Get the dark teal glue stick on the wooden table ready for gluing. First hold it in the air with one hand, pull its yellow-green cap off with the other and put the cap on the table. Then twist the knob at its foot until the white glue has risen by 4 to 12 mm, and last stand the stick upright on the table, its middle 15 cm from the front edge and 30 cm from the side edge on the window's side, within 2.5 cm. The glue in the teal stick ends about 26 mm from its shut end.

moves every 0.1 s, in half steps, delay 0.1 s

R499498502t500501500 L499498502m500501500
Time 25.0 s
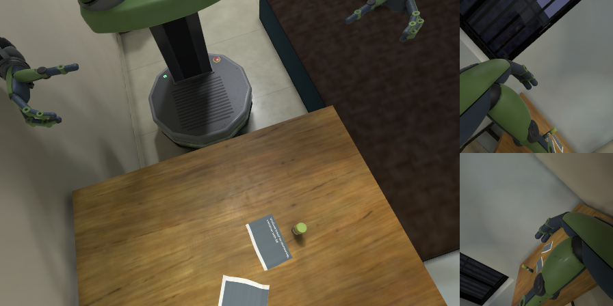C568 R391609335599509490490499401118t515472641i523610644m506610644e343515369 L578623380441505419420514559118t515527641i523390644m506390644e573542476

R506500495503494502500t500506502i500494500m500494500 L496498492504504501500t500495502i500506500m500506500
R520500483506484505500t500511502i500488500m500488500 L490500477513512502500t500489502i500512500m500512500
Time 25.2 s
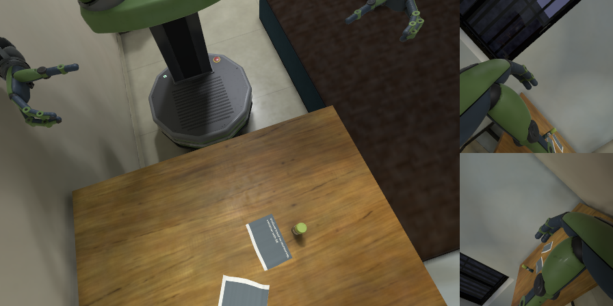C568 R391609334599509490490500400118t515475642i523608644m506609644e343514369 L578623380441505419420514559118t515526641i523392644m506392644e573542476

R536502469512474507500t500511504i500488500m500488500 L484502458522520504500t500489501i500512500m500512500
R546502459516466509500t500512501i500488500m500488500 L479502444528526506500t500492503i500512500m500512500
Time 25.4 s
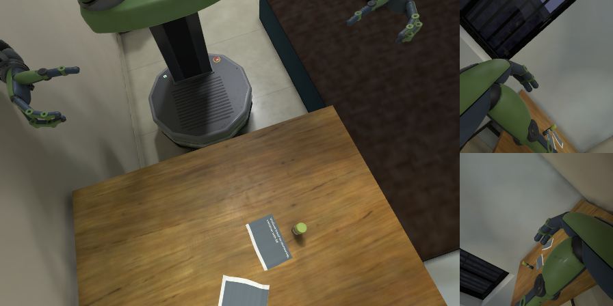C568 R394609332599511498497503400102t515482644i523599644m506599644e345513369 L576623377437509423424509564101t515517643i523401644m506401644e572540473

R553502452518464513500t500509499i500488500m500488500 L475504436532528504500t500489500i500512500m500512500
R557502450518464519500t500505498i500488500m500488500 L473504432535526504500t500486501i500512500m500512500
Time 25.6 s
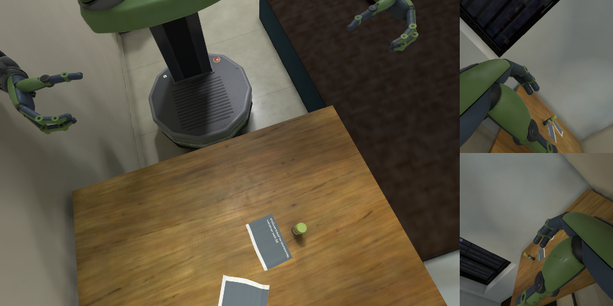C568 R398610329599514509508508401086t515490644i523591644m506592644e348512369 L574624372430514430429502571089t515513645i523409644m506409644e571538469

R563504450518466523500t500505500i500495500m500495500 L473506430539524502500t500490499i500511500m500511500
R565504446520470527500t500506501i500496500m500496500 L471508428540520500500i500505500m500505500
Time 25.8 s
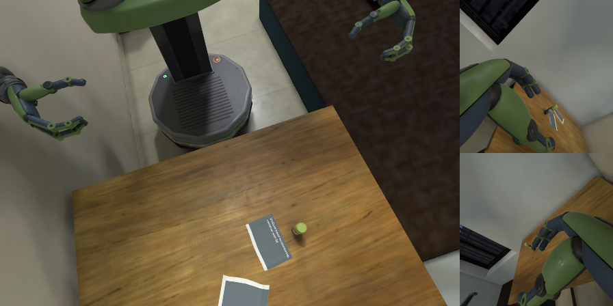C568 R404611325596519521518515403081t515490646i523585644m506586644e352511370 L571625366425521437435493576074t515506647i523416644m506416644e569536464

R569506444519474532500 L469510424542516497500i500503500m500503500
R572508444516480535500t500500501i500496500 L467512420544512495500t500495499
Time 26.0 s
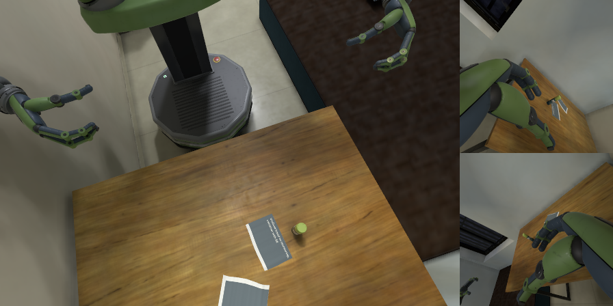C568 R410612321592526531525523406074t515495644i523584644m506584644e357510369 L569627360421528445439483578071t515504645i523418644m506418644e567533458

R576510445513484540500t500516503i499486498m500492498e578490503 L465514416544506491500
R579510444510490543500t500496499i500499500m500499500e584490505 L462516414544502488500t500499500i500501500m500501500
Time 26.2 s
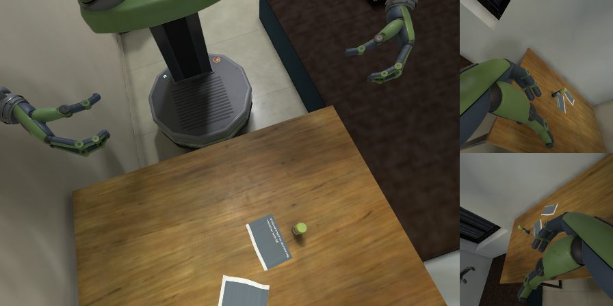C568 R416613316586534537528530409067t515498647i523578643m506582643e363509369 L566629353420536452441474577068t515502645i523419644m506419644e564531451

R583512442509498544500t500512501i499492499m500495499e591492508 L458520409542496484500t500493501i500506499m500503499
R584514441505504544500t501528502i499485496m500491498e593496510 L455522404540492480500t500498500i500501500m500501500
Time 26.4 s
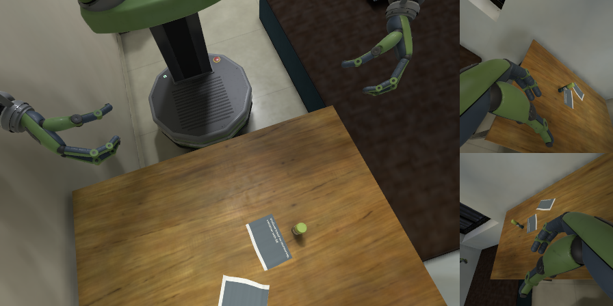C568 R423615311580544540525536410064t515500646i523577643m506580643e370509370 L562631345422545457440466573064t515500645i523421644m506420643e560528444

R587518440499510544500t501537502i498479494m500488497 L450526397535486476500t500495501i500502500m500501500
R590520440493514542500t500487497i501514502m500507502 L448530393528480473500t500501500i500497501m500499501
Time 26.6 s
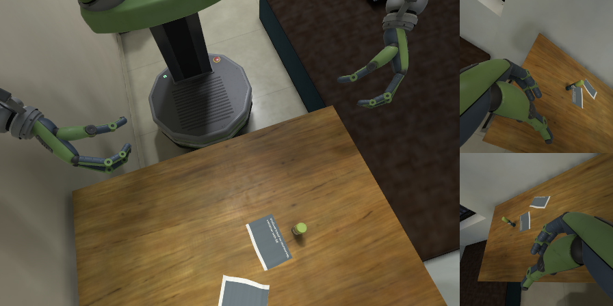C568 R428617307576552540520540410035t516519649i522565640m506574641e375508370 L560633339425553460437463568062t515498645i523422644m506421643e558527440

R585520446490518537500t499472496m500512503 L449532402518478473500i500498500m500499500
R574518455487520528500 L455530416511480476500
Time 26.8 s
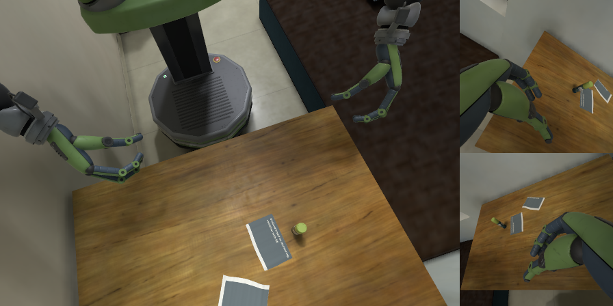C568 R438620300569564534509539409058t515506647i522578643m506580644e387509372 L555638327434563459428464559063t515498645i523420644m506420644e551526429

R563518462487518520500 L460528430506484479500
R558518466485518516500t500498499 L462528437502484481500e558578506
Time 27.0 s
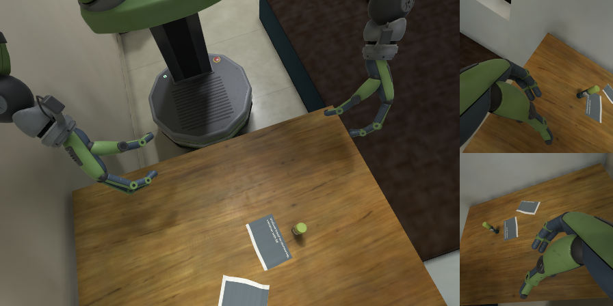C568 R444622296566570528501536407069t515499645i523583644m506583644e393510373 L552641320441568458423467555064t515498645i523420644m506420644e551529426

R560522463484518515500 L464530435495484484500e578610516
R566524459480520513500 L467530430488482483500e568620503
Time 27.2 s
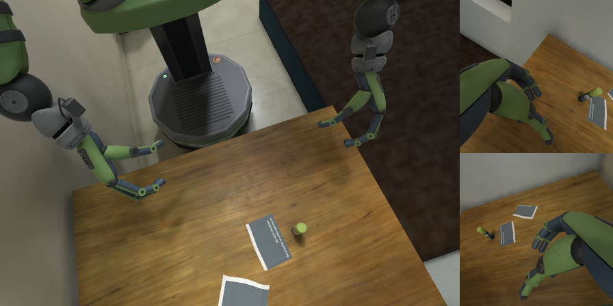C568 R447623293564573523496533406070t515498645i523583644m506583644e396510374 L549643316445571456420470552064t515498645i523420644m506420644e554532427

R567526460478520509500e552530494 L467530428482484484500
R560526460478520503500e558534496 L464530431480486487500
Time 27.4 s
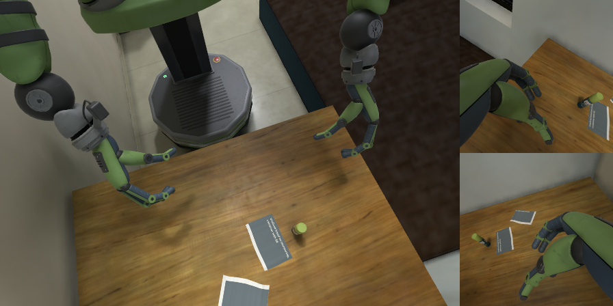C568 R453626289563577515490527404070t515498645i523583644m506583644e401512374 L547646310451572451416476549064t515498645i523420644m506420644e560542428

R555528466480518500500e590542510 L467530438478488489500
R552528467478516499500e619556524 L469532442477490490500
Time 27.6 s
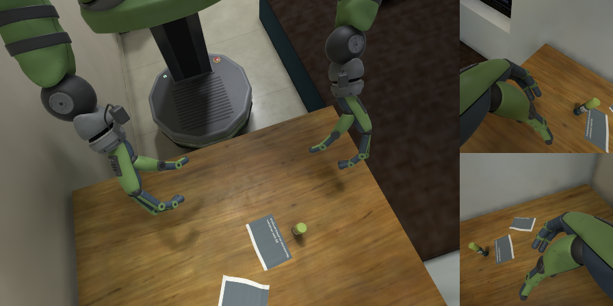C568 R460629284563578505482520404070t515498645i523583644m506583644e409516374 L543649302456570444413483546064t515498645i523420644m506420644e564556425

R558530463475516494500 L467538438470490493500
R564534458470518490500 L461546428466492495500
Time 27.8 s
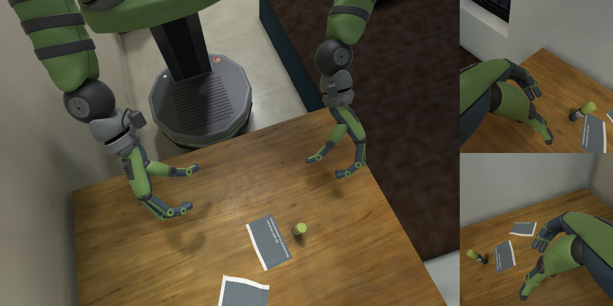C568 R465632281563578497478514403070t515498645i523583644m506583644e420522377 L541652296460567437411489545064t515498645i523420644m506420644e565566423

R561532458471516488500 L463546430464494495500
R551526466474512488500 L468540439468498496500
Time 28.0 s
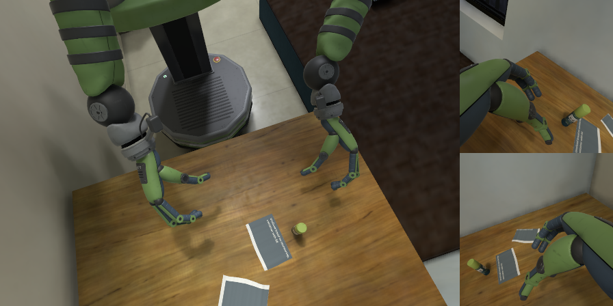C568 R469634277565576489475508404070t515498645i523583644m506583644e427526379 L539656291462562431410493544064t515498645i523420644m506420644e565573421

R531514478483508490500 L479524462477500498500
R514508491 L486510482
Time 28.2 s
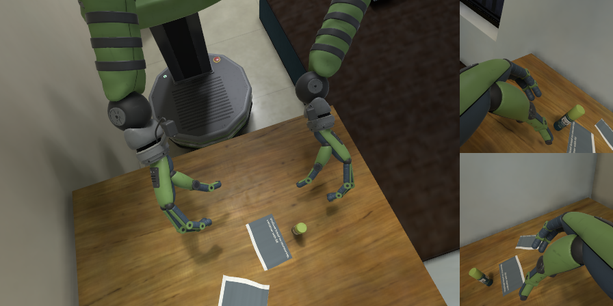C568 R474636274567572482472502404070t515498645i523583644m506583644e438535382 L537659285463556426410498544064t515498645i523420644m506420644e564585419

hold
hold
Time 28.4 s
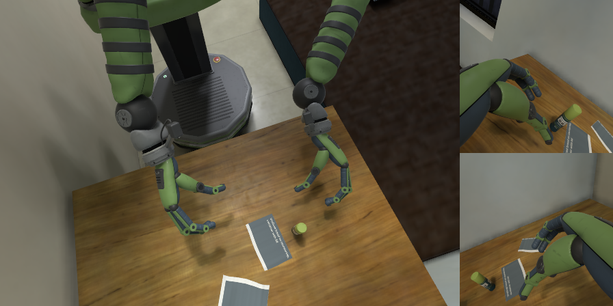C568 R476637273568571479471500404070t515498645i523583644m506583644e442540384 L536660283463553424410500544064t515498645i523420644m506420644e563591418

hold
hold
hold
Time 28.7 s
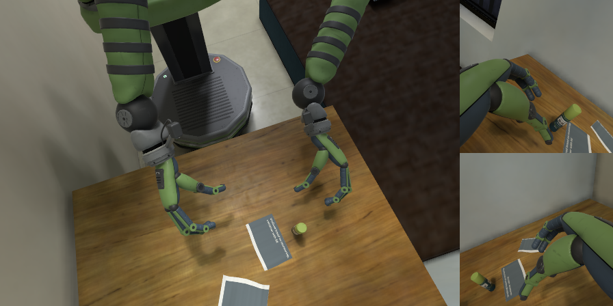C568 R476637273568571479471500404070t515498645i523583644m506583644e442540384 L536660283463553424410500544064t515498645i523420644m506420644e563591418

R496498502
R493496502 L497494500
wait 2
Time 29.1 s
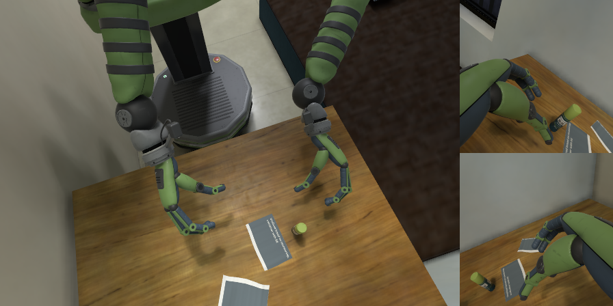C568 R475637273568571479471500404070t515498645i523583644m506583644e442540384 L536659283463553424410500544064t515498645i523420644m506420644e563591418

hold
L489516484489498504500t500499500i500502500m500502500
L478534466478498509500t500493501i500507500m500507500
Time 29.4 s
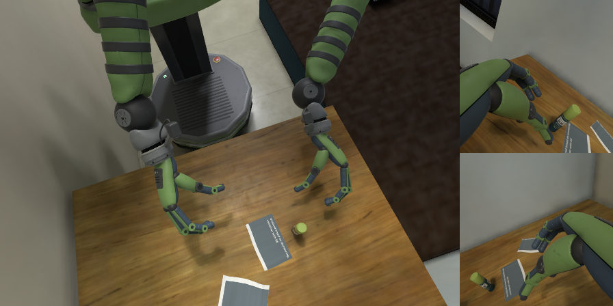C568 R475637273568571479471500404070t515498645i523583644m506583644e442540384 L536659283463553424410500544064t515498645i523420644m506420644e563592418

L466554445472500514500t500497500i500502500m500503500
L462554434472500514500t500492501i500505499m500502499
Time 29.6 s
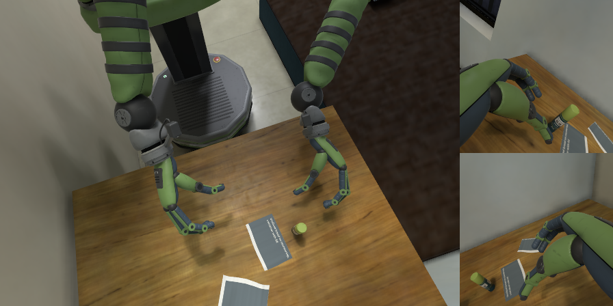C568 R475637273568571479471500404070t515498645i523583644m506583644e442540384 L533663279461546420410500544056t515495646i523424644m506424644e560603417

L462544434480500510500t500499500i500502500m500502500
L464532438488498506500t500495500i500504500m500504500
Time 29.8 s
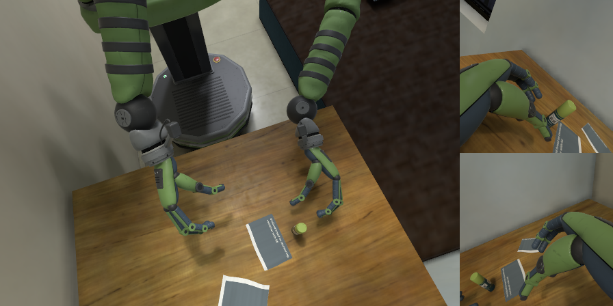C568 R475637273568571479471500404070t515498645i523583644m506583644e442540384 L530667273459538417410500544052t515492646i523426643m506424643e554614414

L471516448i500504500m500504500
L477508460t500499500i500501500m500501500
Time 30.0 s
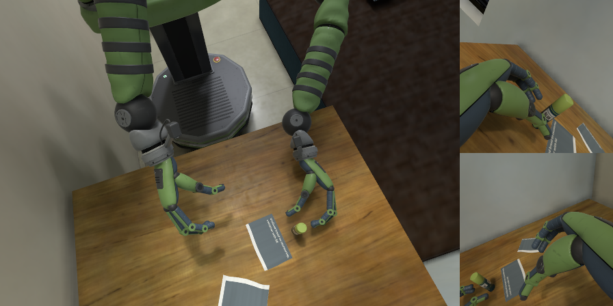C568 R475637273568571479471500404070t515498645i523583644m506583644e442540384 L528670268459535416410500544047t515490646i523428644m506427643e549617410

L487502478498500499500t500488501i499508498m500504499
Lt499500500i500501500m500502500
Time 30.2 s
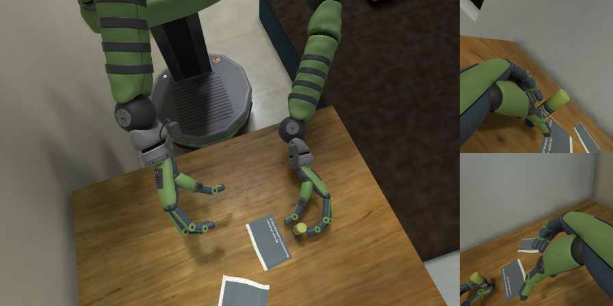C568 R475637273568571479471500404070t515498645i523583644m506583644e442540384 L526670264459534415410500543045t515488646i523429643m506428643e546618408

Lt500495501i500503500
Lt500499500i501500501m500501501
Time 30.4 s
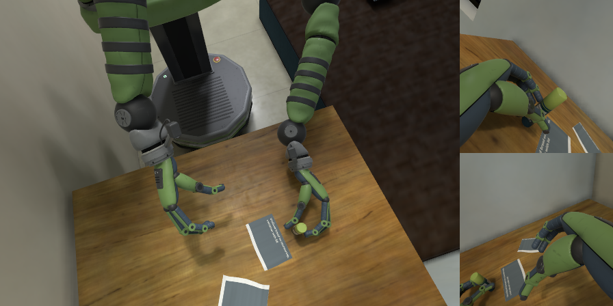C568 R475637273568571479471500404070t515498645i523583644m506583644e442540384 L525671263459534415410500544038t515484647i523432643m506430643e546618408

Lt500497500i500503501m500504501
L499498502t500498499i500504500m500504500
